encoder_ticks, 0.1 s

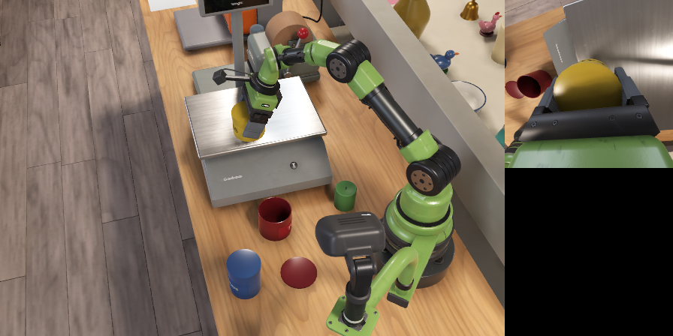R joints 14 51 71 10 57 95, 438 -51 169, 28 25 -93, 66 -75 -1, 76. Camera -105 795 1093, 36 -57 -73, -86 -51 -3
2206,2629,2851,2157,2693,3130,76

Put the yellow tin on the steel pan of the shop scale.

2274,2724,2677,2105,2781,3124,66
